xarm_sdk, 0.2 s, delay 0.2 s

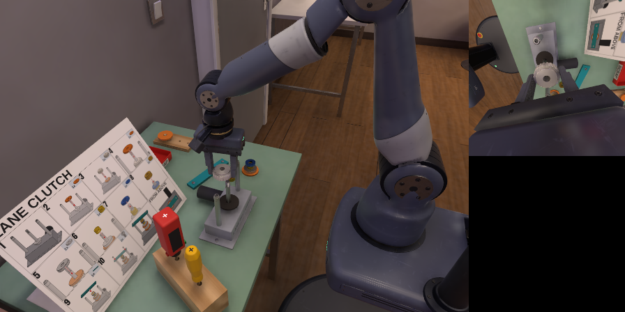R 463 46 987, -1 -1 -100, 99 17 -1, 49. Base. Camera 181 584 1533, 32 -70 -64, -92 -40 -3
arm.set_servo_cartesian([463.2, 46.2, 986.5, -179.2, 0.2, 99.5])
arm.set_gripper_position(377)
base.move(0.0, 0.0, 0.0)

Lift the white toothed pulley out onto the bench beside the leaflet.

arm.set_servo_cartesian([517.4, 79.2, 949.4, -179.1, -0.4, 121.2])
arm.set_gripper_position(300)
base.move(0.1, 0.3, 0.0)
